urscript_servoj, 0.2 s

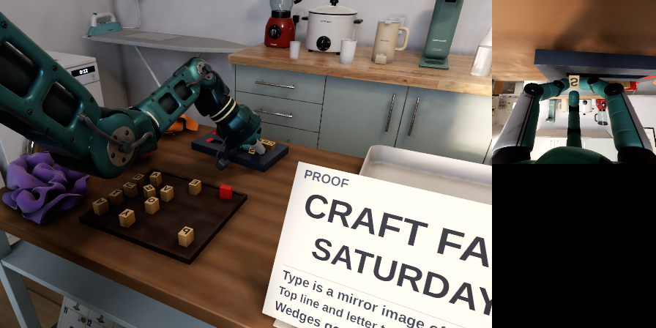R joints -5 33 69 -36 -82 -42, 705 -25 47, 74 -1 -67, 34 87 37, 14, tips 0 -16 152, 15 8 152, -11 6 150. Torso joints 689. Base. Camera 1 -355 406, 79 39 -47, 45 -89 2
servoj([-0.0789, 0.5773, 1.2052, -0.6363, -1.4298, -0.7315])
rq_move(231)
set_thumb([0.000, -0.016, 0.152])
set_index([0.015, 0.008, 0.152])
set_middle([-0.011, 0.006, 0.150])
set_torso([0.689])
set_base([0.000, 0.000, 0.0000])

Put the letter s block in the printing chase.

servoj([-0.0789, 0.5809, 1.2411, -0.6334, -1.4613, -0.7547])
rq_move(255)
set_thumb([0.000, -0.011, 0.151])
set_index([0.008, 0.005, 0.149])
set_middle([-0.009, 0.005, 0.150])
